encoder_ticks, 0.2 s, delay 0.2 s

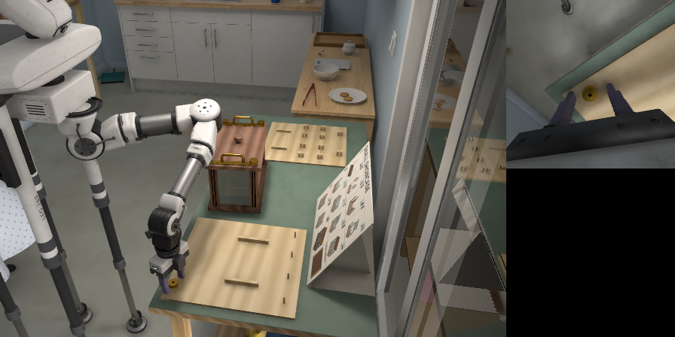R joints -26 98 112 126 97 68 -81, 552 -206 24, 0 0 -100, 33 94 0, 57. Torso joints 651. Base. Camera 966 -986 965, -18 82 -55, 98 21 -1
1753,3163,3322,3485,3146,2816,1130,57,651,0,0,2048

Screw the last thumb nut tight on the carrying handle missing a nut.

1753,3163,3322,3486,3147,2815,1129,17,651,0,0,2048
